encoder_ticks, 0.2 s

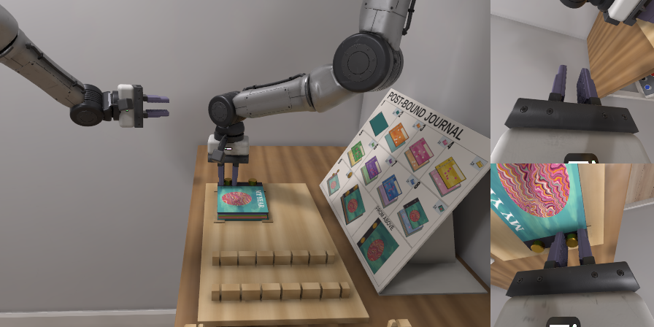R joints -6 -4 -50 72 -7 -72 56, 204 53 49, 0 0 -100, 7 100 0, 20. L joints -1 49 -54 83 -14 52 128, 282 211 205, 26 -96 -6, -9 4 -99, 21. Torso joints 748. Base. Camera -688 86 452, 92 -8 -38, -7 -100 3
1983,2005,1480,2871,1967,1233,2687,20,2039,2600,1430,2997,1891,2634,3508,21,748,0,0,2048

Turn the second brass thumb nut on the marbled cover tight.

1933,1957,1580,2873,1896,1246,2923,12,2039,2600,1430,2998,1891,2634,3508,21,747,0,0,2048
